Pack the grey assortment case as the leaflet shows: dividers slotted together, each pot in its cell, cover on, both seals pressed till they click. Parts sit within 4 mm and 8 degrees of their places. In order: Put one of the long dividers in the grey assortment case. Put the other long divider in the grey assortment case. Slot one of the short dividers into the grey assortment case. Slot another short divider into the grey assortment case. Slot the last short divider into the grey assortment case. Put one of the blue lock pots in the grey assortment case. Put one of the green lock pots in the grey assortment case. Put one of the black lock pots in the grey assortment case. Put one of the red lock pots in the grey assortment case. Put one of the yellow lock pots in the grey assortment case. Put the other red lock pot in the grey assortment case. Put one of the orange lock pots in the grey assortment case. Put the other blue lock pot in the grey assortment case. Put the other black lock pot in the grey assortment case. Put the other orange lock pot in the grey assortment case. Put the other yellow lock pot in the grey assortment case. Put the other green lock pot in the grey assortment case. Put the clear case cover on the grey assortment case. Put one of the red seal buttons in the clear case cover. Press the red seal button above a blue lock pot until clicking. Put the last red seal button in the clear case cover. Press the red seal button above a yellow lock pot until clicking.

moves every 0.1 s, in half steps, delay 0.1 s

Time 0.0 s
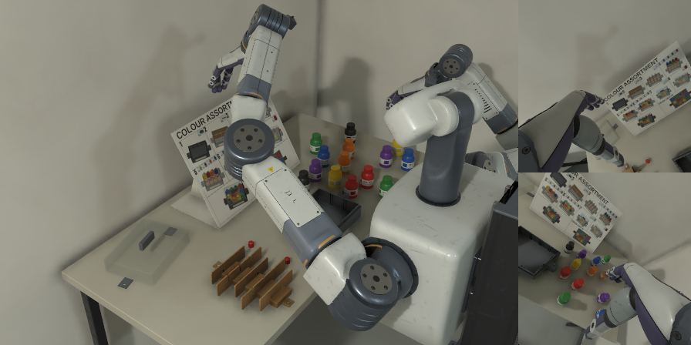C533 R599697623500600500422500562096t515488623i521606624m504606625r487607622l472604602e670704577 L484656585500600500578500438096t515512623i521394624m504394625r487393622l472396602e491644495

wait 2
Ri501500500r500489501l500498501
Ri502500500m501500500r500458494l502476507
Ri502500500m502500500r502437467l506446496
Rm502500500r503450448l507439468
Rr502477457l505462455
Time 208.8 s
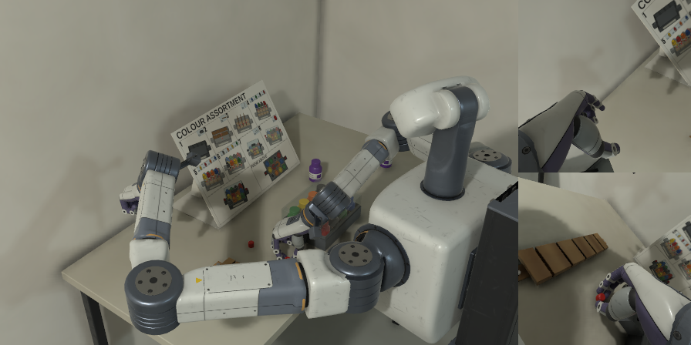C533 R512757545500600500404500527010t515531625i524556626m506556626r490540566l478539559e591692600 L429713532500600500568500427048t515496625i515410626m506457574r490460566l479461560e452677432

Rt501509498i499499499m500496499r500500497
Ri499497498m500496498r500500497l501501497
Rt501508498r500500497
Rm499495498r500500497l501500498
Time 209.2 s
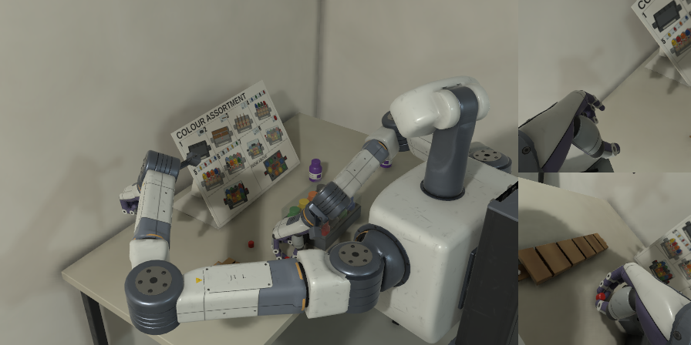C533 R512757545500600500404500527008t515533625i524557625m507555626r490540563l479540556e591693600 L429713532500600500568500427048t515496625i515410626m506457574r490460566l479461560e452677432

Rt501509497r500500497l500500498
Rr500500497l500500498
Ri499496499r500500497l500500498
R500494500r500501497l500501498
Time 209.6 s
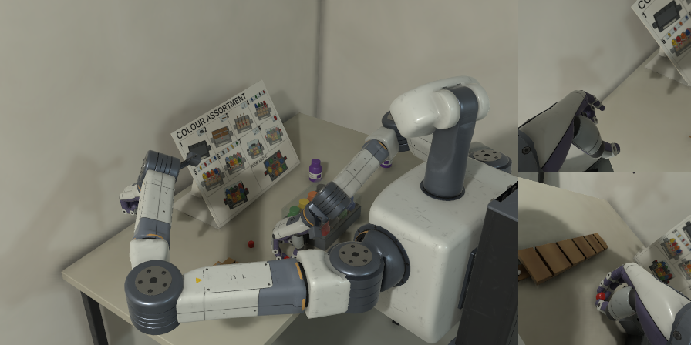C533 R512757545500600500404500527007t516534624i524557625m506554626r490540560l479540554e591693600 L429713532500600500568500427048t515496625i515410626m506457574r490460566l479461560e452677432

R500484500l500501498
R499462502i499495498m500495497
R500440500t500509497r499501499l500501499e500454506
R500418504
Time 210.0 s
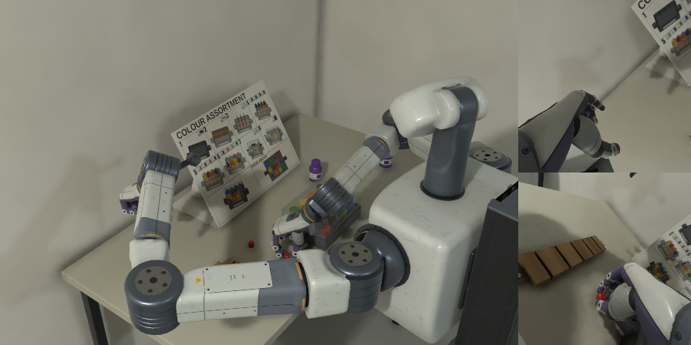C533 R512751546500600500404500527007t516534624i523557625m506554625r490541557l478541552e591689601 L429713532500600500568500427048t515496625i515410626m506457574r490460566l479461560e452677432

R504404512m500496498r500501499l500501499
R514414530500508500500r500502499
R523442549498522499500
R530472562498532499500t500511497i499495498m500495498
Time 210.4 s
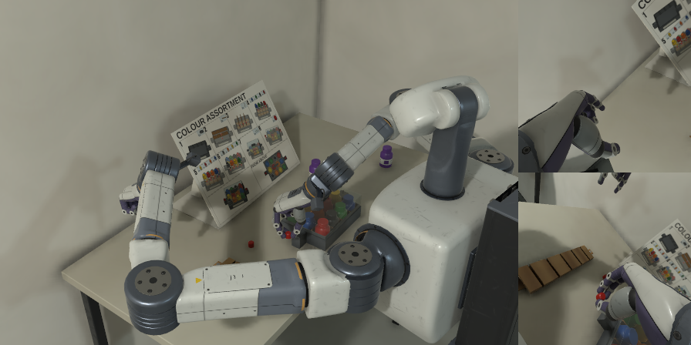C533 R513736549499600500405499530007t516534624i524557625m506554625r490542556l478542551e594680602 L429713532500600500568500427048t515496625i515410626m506457574r490460566l479461560e452677432

R530492569501534498500e547490513
R524504557501526498500e539492510
R515514537501516498500
R507516514500506500500
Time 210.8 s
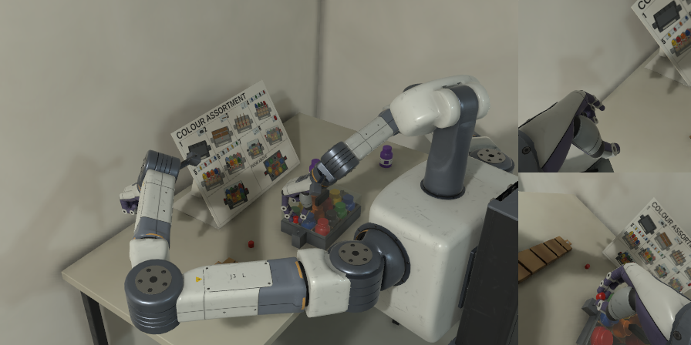C533 R518735561500600500412500548007t515534624i524557625m506554625r490543556l478542551e602678604 L429713532500600500568500427048t515496625i515410626m506457574r490460566l479461560e452676432

R502514505
R500508500
R500506500
hold
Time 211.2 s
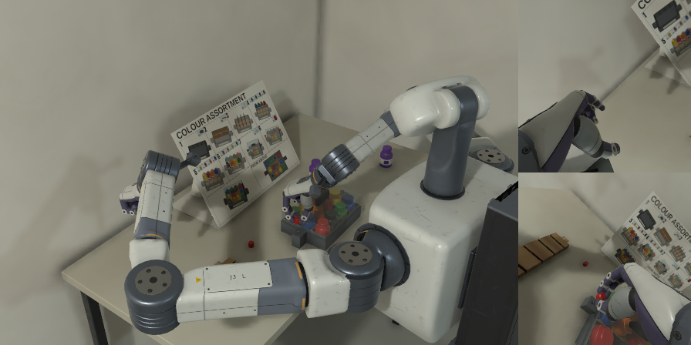C533 R519737562500600500413500549007t515534624i524557625m506554625r490543556l478542551e604679605 L429713532500600500568500427048t515496625i515410626m506457574r490460566l479461560e452677432

hold
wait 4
R503510503497500501500
R505522509495500502500
R507534509
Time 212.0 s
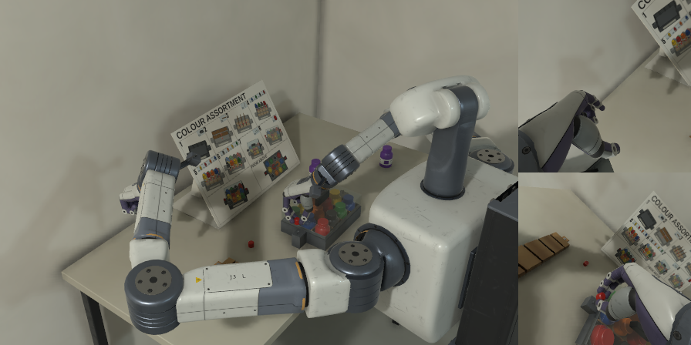C533 R519737562500600499413500549007t515534624i524557625m506554625r490543556l478542551e604679605 L429713532500600500568500427048t515496625i515410626m506457574r490460566l479461560e452677432

R506536507
R503532503
R499524502 L500500500
R498520499
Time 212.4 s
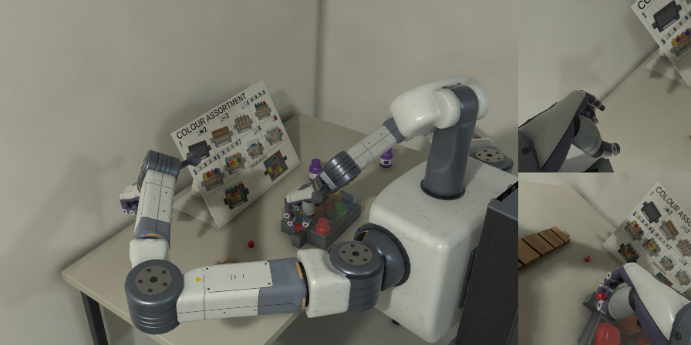C533 R520744563499600497413500549007t515534624i524557625m506554625r490543556l478542551e607684605 L429713532500600500568500427048t515496625i515410626m506457574r490460566l479461560e452677432

R501516498
R500510500
R500504500
hold
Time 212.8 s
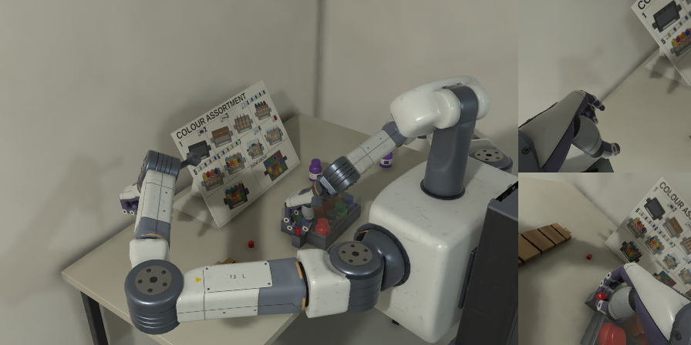C533 R520747563499600497413500549007t515534624i524557625m506554625r490543556l478542551e606686605 L429713532500600500568500427048t515496625i515410626m506457574r490460566l479461560e452677432

hold
R500500500t500505499i500497500m500497499
Rt500499500i500499500m500499500
R500498500t500498500i500502500m500502500
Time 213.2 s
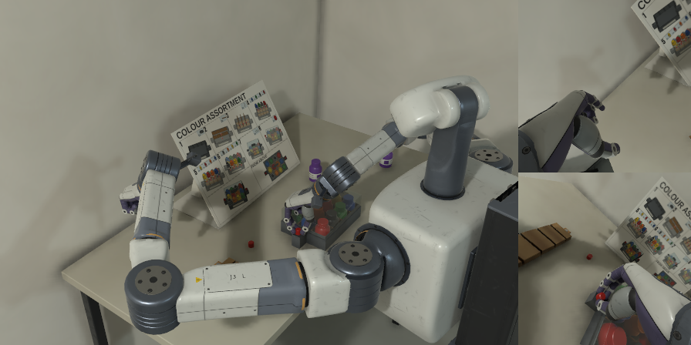C533 R520747563499600498413500549007t515534624i524557625m506554625r490543556l478542551e606686605 L429713532500600500568500427048t515496625i515410626m506457574r490460566l479461560e452677432

R500496500t500496500i500505500m500504500
R500486500502500501500t500492500i500510500m500514500r500499502l500499501
R497476501504500500500t500493500i500509500m500513500r500497503l501497503
R484476506t500497500i500505500m500508500r500498506l500499504
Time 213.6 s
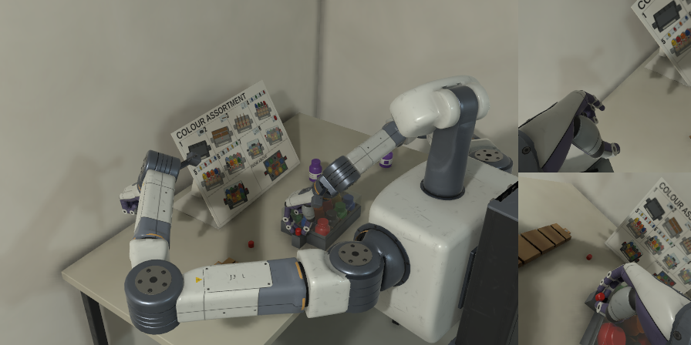C533 R520745563499600498413500549022t515527624i524564625m506563626r490542557l478541551e606685605 L429713532500600500568500427048t515496625i515410626m506457574r490460566l479461560e452677432

R473484513503500497500r500499504l500499503e476484496
R470498514501500498500t500501500m500499500l500501504e481486499
R476508512r500500502l501499504e486494498
R486516507r500500502l501499504e494506500
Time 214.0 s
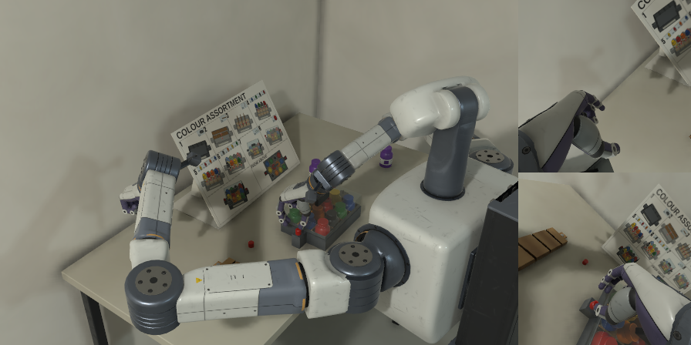C533 R516743565500600500413500549027t515526624i524567625m506568626r490540562l478540556e602682604 L429713532500600500568500427048t515496625i515410626m506457574r490460566l479461560e452677432

R496522505t500501500r500500502
R499532502t500503500r500500502
R499538502t500504500r500500502
R501546503r500500502
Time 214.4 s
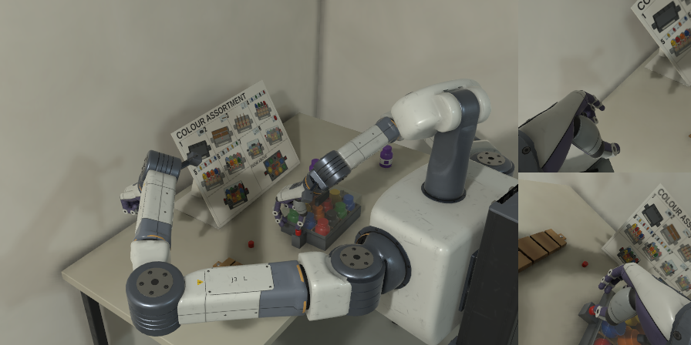C533 R514743565499600499413500549029t514523624i524567625m506567626r490540565l479539559e602683604 L429712532500600500568500427048t515496625i515410626m506457574r490460566l479461560e452677432

R502552505t502505500
R502554505t503506500
hold
Rt504507500
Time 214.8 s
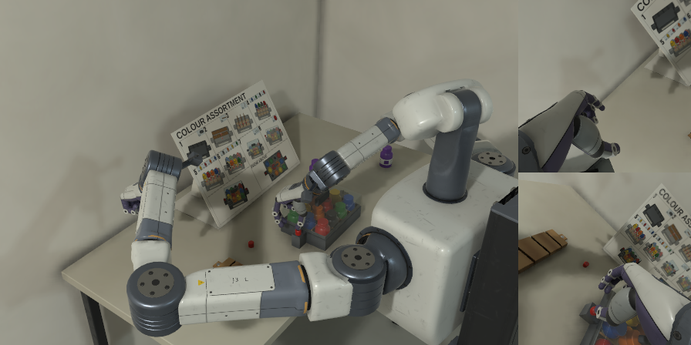C533 R514743565500600499413501549029t513524624i524567625m506567626r490540566l479539559e602683604 L430712531500600500568500427048t515496625i515410626m506457574r490460566l479461560e452677432

Rt505507501
hold
R501546507t506501501i500505500m500506500
R501534507t506500501
R501508507t506499501
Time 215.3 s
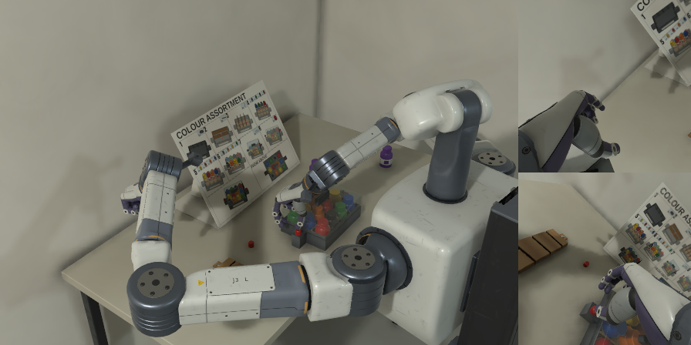C533 R514743565501600499413502549031t513524624i524570625m506570626r490540566l479539559e601683604 L430712532500600500568500427048t515496625i515410626m506457574r490460566l479461560e452678432

R500470504t506499501
R485436500503498503500
R459410494503490503500t500498500e474448494
R429426488501480503500t497498499e450454486
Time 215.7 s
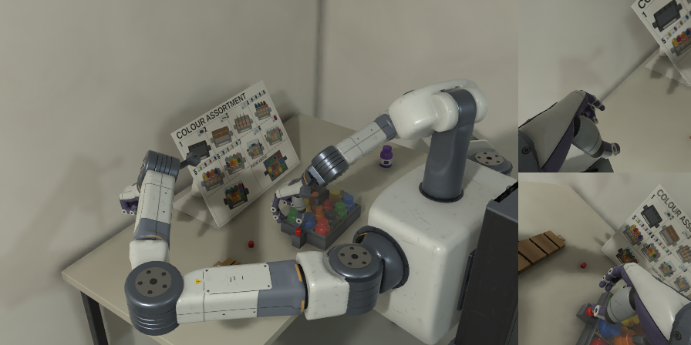C533 R514739566501600499413501549035t519523625i524572625m506573626r490540566l479539559e602681604 L429713533500600500568500427048t515496625i515410626m506457574r490460566l479461560e452678432

R400462486501472503500t496498499e434476481
R391508487500470500500
R401546489500474500500
R430576491500482500500
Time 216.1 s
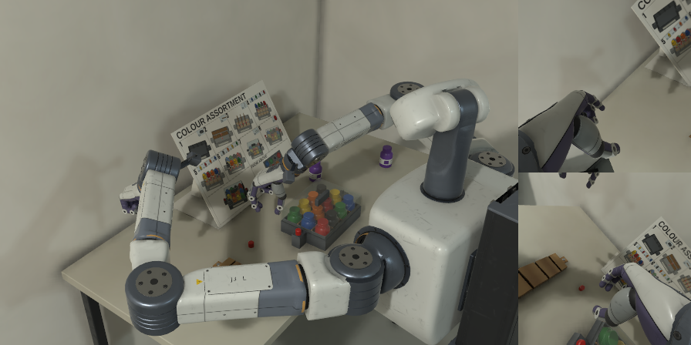C533 R497730563500600500406500535037t515521624i524572625m506573626r490540566l479539559e590675601 L429713532500600500568500427048t515496625i515410626m506457574r490460566l479461560e452677432

R466596494
R490592498e490552494
R500570500e499536497
R500540500e499520497
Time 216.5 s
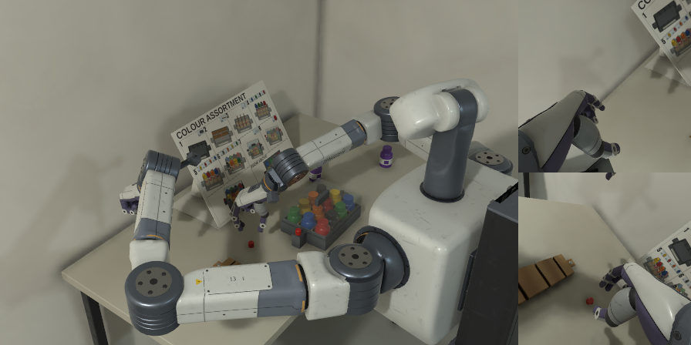C533 R488747562501600500404501527037t515521624i524572625m506573626r490540566l479539559e583686598 L429713532500600500568500427048t515496625i515410626m506457574r490460566l479461560e452677432

R500520500e502508501
R500508500e502504501
hold
hold
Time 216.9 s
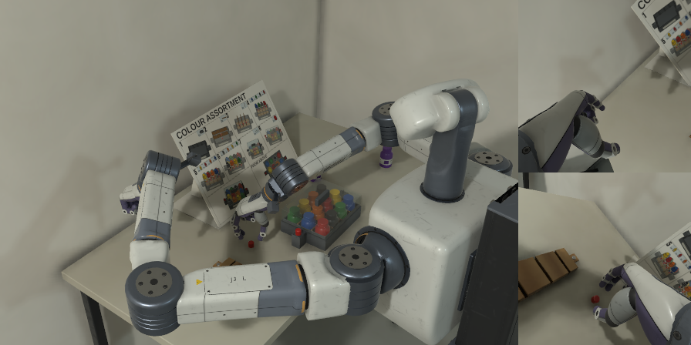C533 R488751562500600500404500527037t515521624i524572625m506573626r490540566l479539559e583687598 L429713532500600500568500427048t515496625i515410626m506457574r490460566l479461560e452677432

R502502501
hold
R500502500
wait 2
R500506500t500505500i500496500m500494500
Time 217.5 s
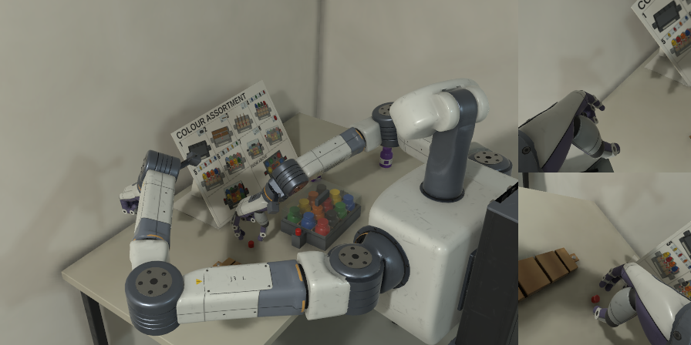C533 R488751562500600500404500527037t515521624i524572625m506573626r490540566l479539559e583688598 L429713532500600500568500427048t515496625i515410626m506457574r490460566l479461560e452677432

R500512500
R499522502i500496500m500494499
R499528502t500504500i500496500m500494499
R500526500i500496500m500495500
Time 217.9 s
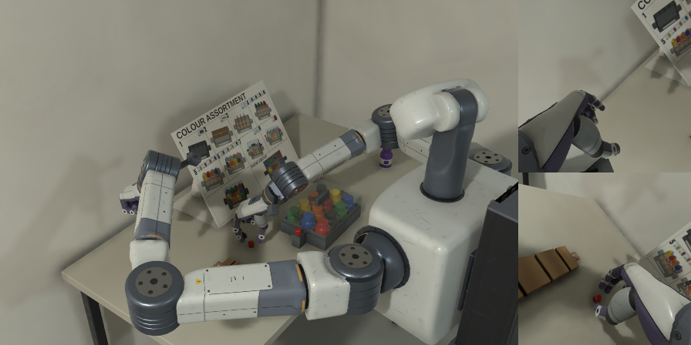C533 R488754562500600500404501527026t515526624i524567625m506566625r490540566l479539559e583690597 L429713532500600500568500427048t515496625i515410626m506457574r490460566l479461560e452677432

R500518500t500503500i500496500m500496500
Rt500504500i500495500m500496500
R500504500t500504500i500495500m500495500
Rt500504500i500495500
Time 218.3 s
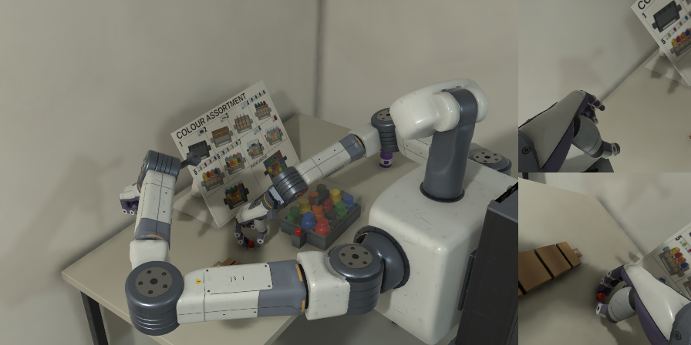C533 R488757562500600500404500527015t515530624i524562625m506560625r490540566l479539559e583691597 L429713532500600500568500427048t515496625i515410626m506457574r490460566l479461560e452677432

Rt500504500i500495500m500495500
Rt500504500i500495500m500495500
Rt499500500i500495500m500497500
Rt500502499i499499499m500499499
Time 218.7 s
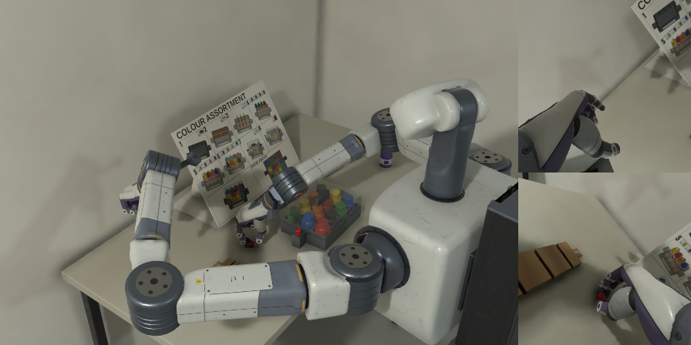C533 R488757562500600500404500527010t515532625i524557626m507556626r490540566l479539559e583691597 L429713532500600500568500427048t515496625i515410626m506457574r490460566l479461560e452677432

Rt500507498i499498499m500498498r500500499l500500499
Rt501513497i499497499m499496498r500500497l500500497
Rt501513496i499495498m499495498l501500497
Ri499494498m500494498r500500497
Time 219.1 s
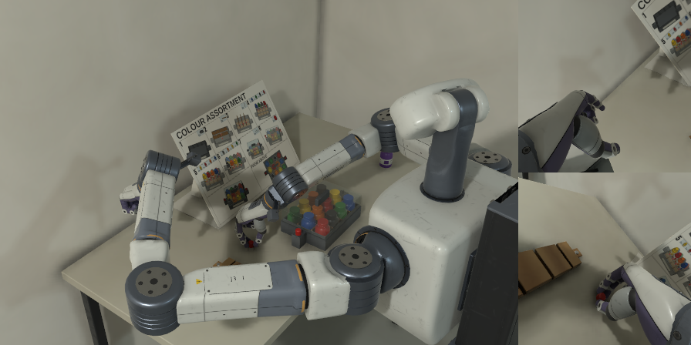C533 R488757562500600500404500527007t515534624i524557626m506556625r490540564l479539558e583691597 L429713532500600500568500427048t515496625i515410626m506457574r490460566l479461560e452677432

Rt501507498i499495498m500496498r500500497l501501497
hold
Rr500500497l500500498
Ri499496499r500500497l500500498
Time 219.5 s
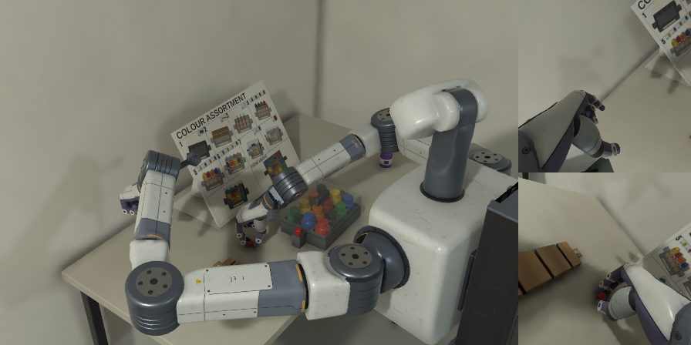C533 R488757562500600500404500527007t515534624i524556625m506555625r490540561l479540554e583691597 L429713532500600500568500427048t515496625i515410626m506457574r490460566l479461560e452677432

hold
hold
R500488500t502508498m500497499r500501499l500501499
R500472500
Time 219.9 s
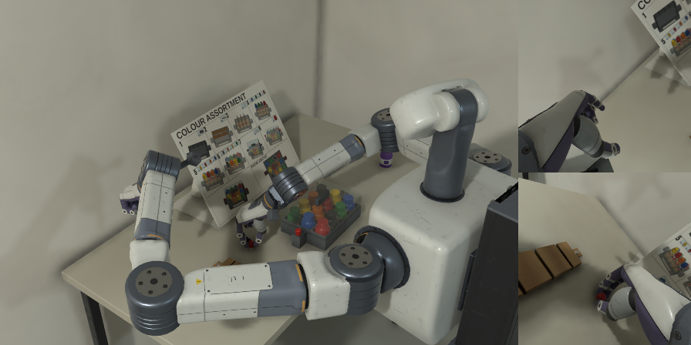C533 R488756562500600500404500527007t515534624i524557625m506555625r490540558l479540553e583691597 L429713532500600500568500427048t515496625i515410626m506457574r490460566l479461560e452677432

R498442499e502464505
R502420501r499501499l500501499e504452506 L500500500
R512402514500502500500e517442511
R530404527500506500500e538444518 Le501498498
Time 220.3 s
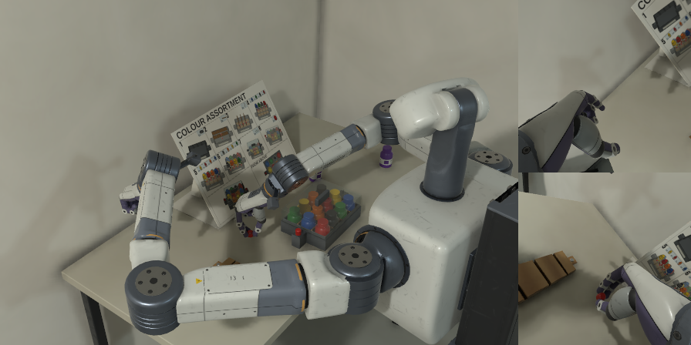C533 R488745563500600500404500527007t515534624i524557626m506556625r490541557l478541552e583686598 L429713532500600500568500427048t515496625i515410626m506457574r490460566l479461560e452677432

R553434550500512500500r500502499e565462527
R573466569500518500500e584478528 Le500504500
R586492581500522500500t501509498i498495498m500496498e597492527
R589500582500522500500t501507498e603494523
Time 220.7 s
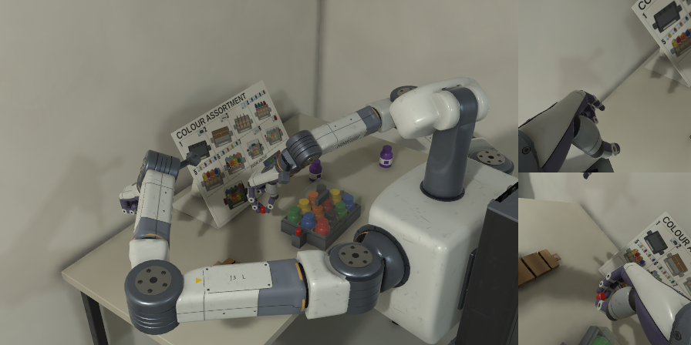C533 R501734575500600500407500537007t515534624i524557626m506556625r490543556l478541551e598678604 L429713532500600500568500427048t515496625i515410626m506457574r490460566l479461560e452678432

R590500581500520500500i499495498
R592498577500520500500m500497499
R596500572500522500500t501508498
R597500568500522500500
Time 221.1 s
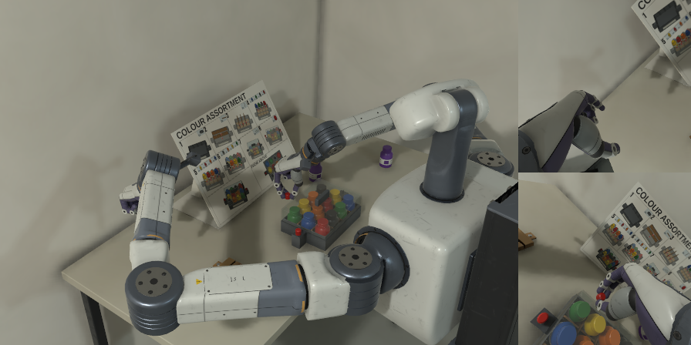C533 R516734588499600500412499548007t515533624i524556625m506555625r490543556l478541551e613678606 L429713532500600500568500427048t515496625i515410626m506457574r490460566l479461560e452677432

R599502565501520498500e605498492
R603502560499520497500e606498485
R604500556499520497500e604500478
R605500554500522500500e607498471
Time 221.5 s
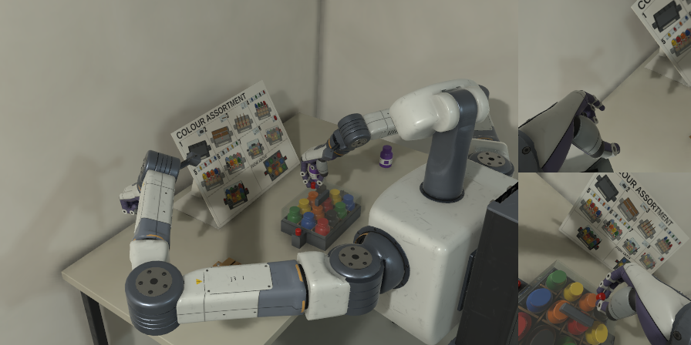C533 R538734601500600500421500561007t515534624i524556625m506556625r490543556l478541551e639678603 L429712532500600500568500427048t515496625i515410626m506457574r490460566l479461560e452677432

R599502550500520500500e600502468
R588502543500518500500
R561508530501512498500
R536514517
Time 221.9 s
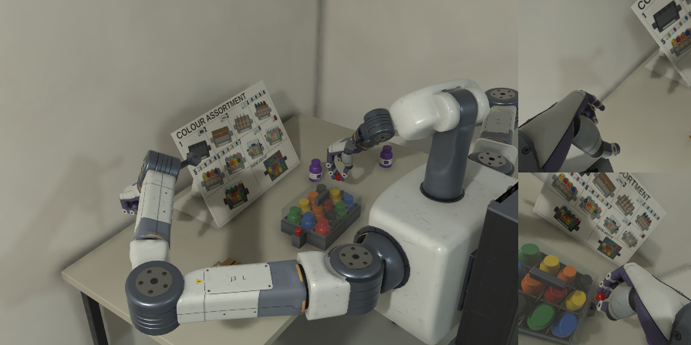C533 R553734609499600500428500570007t515534624i524556625m506556625r490543556l478541551e653679599 L429713532500600500568500427048t515496625i515410626m506457574r490460566l479461560e452677432

R512516507500502500500
R503512503
R499508502
hold
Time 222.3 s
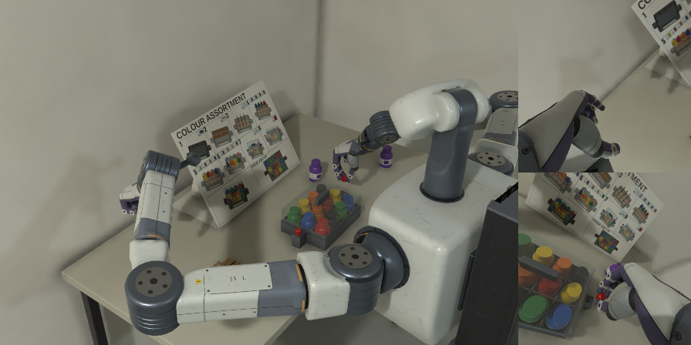C533 R556737610499600500429499571007t515534624i524556625m506556625r490543556l478541551e657680597 L429713532500600500568500427048t515496625i515410626m506457574r490460566l479461560e452677432

R500502500
hold
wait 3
R497510497497500501500
R496522494
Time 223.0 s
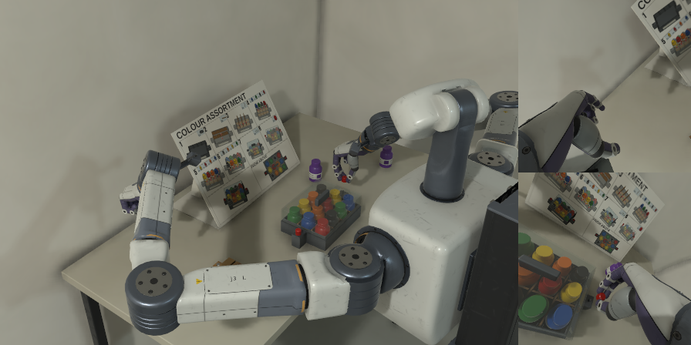C533 R556737610499600500429499571007t515534624i524556625m506556625r490543556l478541551e657680597 L429713532500600500568500427048t515496625i515410626m506457574r490460566l479461560e452677432

R496534494497500501500
R500536496499500502500
R501532498
R501524498
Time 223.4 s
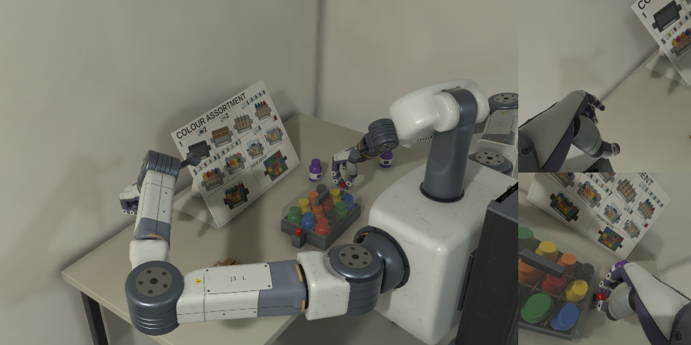C533 R555743609498600499429500571007t515534624i524556625m506556625r490543556l478541551e656681597 L429713532500600500568500427048t515496625i515410626m506457574r490460566l479461560e452677432

R500518500
R498516499
hold
hold
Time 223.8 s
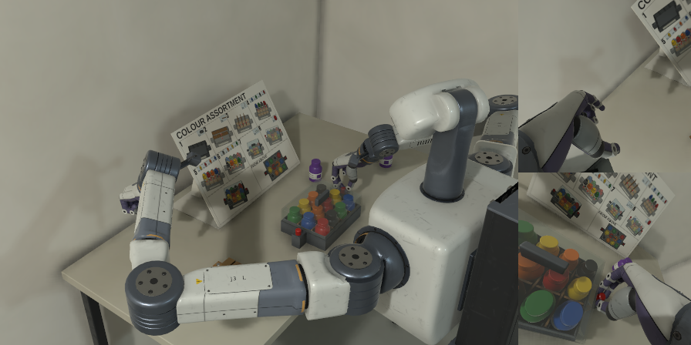C533 R555747609498600499429500571007t515533624i524556625m506556625r490543556l478541551e656683597 L429713532500600500568500427048t515496625i515410626m506457574r490460566l479461560e452677432

hold
R500500500t502507498i499497499
Rt501502500i500499500m500499500
R500498500t500499500i500501500m500501500
R500496500t500497500i500503500m500503500
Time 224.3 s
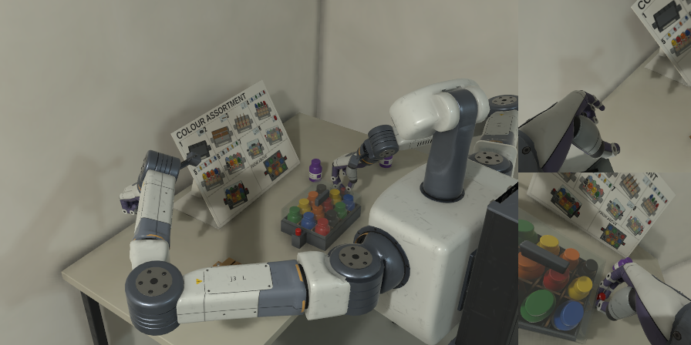C533 R555747609498600499429500571008t515533624i524557625m506556625r490543556l478541551e656683597 L429713532500600500568500427048t515496625i515410626m506457574r490460566l479461560e452677432

R500486500501500498500t500495500i500505500m500505500
R497478501t500492500i500511500m500513500r500498503l500499501
R487476510502500496500t500496500i500508500m500510500r500499503l501498505
R479486519m500506500r500498507l500499504
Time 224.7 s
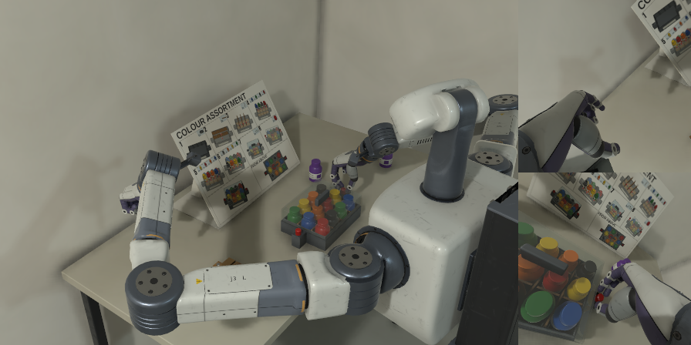C533 R555745609499600499429500571019t515528625i524563625m506562625r490543557l478541551e656682597 L429713532500600500568500427048t515496625i515410626m506457574r490460566l479461560e452677432

R476498522r500500504l500499503
R481508520m500499500r500500503l500500502e481496509
R489516511r500500502e489496506
R496524505502500501500r500500502l501500502
